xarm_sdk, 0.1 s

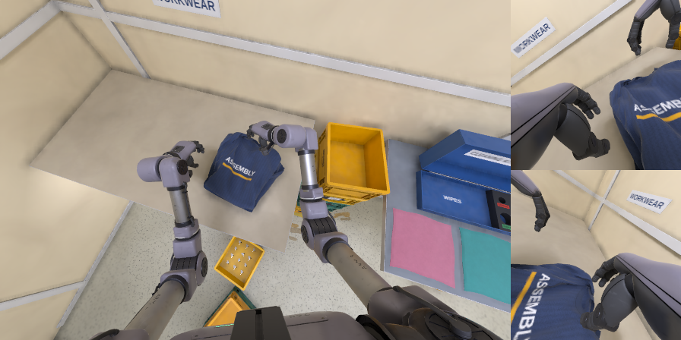R 588 -50 197, 6 17 -98, 86 48 13, 57, tips 15 11 124, 24 83 125, 5 83 125, -14 83 122, -36 83 110. L 545 197 188, 10 -13 -99, -94 30 -14, 47, tips 15 -16 124, 23 -78 125, 5 -78 125, -14 -78 122, -35 -78 110. Base. Camera 215 -6 834, 36 -4 -93, -11 -99 0
right.set_servo_cartesian([588.0, -50.5, 196.9, 172.3, -6.9, 120.2])
right.set_gripper_position(506)
right.move_thumb(15.0, 10.8, 124.3)
right.move_index(23.7, 82.8, 125.3)
right.move_middle(5.0, 83.1, 125.4)
right.move_ring(-14.0, 83.2, 121.6)
right.move_little(-35.7, 83.5, 109.5)
left.set_servo_cartesian([545.0, 197.1, 187.7, -172.1, -5.0, -108.5])
left.set_gripper_position(412)
left.move_thumb(15.3, -16.1, 124.2)
left.move_index(23.3, -77.6, 125.2)
left.move_middle(5.0, -77.8, 125.2)
left.move_ring(-13.5, -77.8, 121.7)
left.move_little(-34.6, -78.4, 109.8)
base.move(0.0, 0.0, 0.0)

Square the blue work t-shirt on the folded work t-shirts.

right.set_servo_cartesian([588.8, -50.3, 197.6, 172.2, -7.0, 120.2])
right.set_gripper_position(510)
right.move_thumb(15.2, 11.0, 124.3)
right.move_index(23.4, 83.0, 125.3)
right.move_middle(5.0, 83.3, 125.4)
right.move_ring(-13.7, 83.5, 121.6)
right.move_little(-35.9, 83.8, 109.5)
left.set_servo_cartesian([545.9, 197.3, 188.1, -172.2, -4.9, -108.5])
left.set_gripper_position(415)
left.move_thumb(15.5, -16.4, 124.2)
left.move_index(23.1, -77.8, 125.2)
left.move_middle(5.0, -78.1, 125.2)
left.move_ring(-13.5, -78.0, 121.7)
left.move_little(-34.3, -78.6, 109.8)
base.move(-12.8, -62.3, 4.6)
